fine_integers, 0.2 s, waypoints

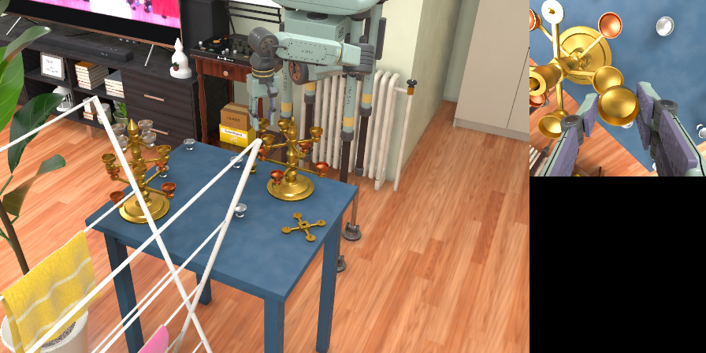R 717 71 260, 1 -1 -100, 77 -64 1, 39. Base. Camera 2012 763 1044, -73 -39 -56, -47 88 0
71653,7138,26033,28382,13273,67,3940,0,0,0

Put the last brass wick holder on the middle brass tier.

71513,13398,25133,28433,13306,69,3029,19,24,1
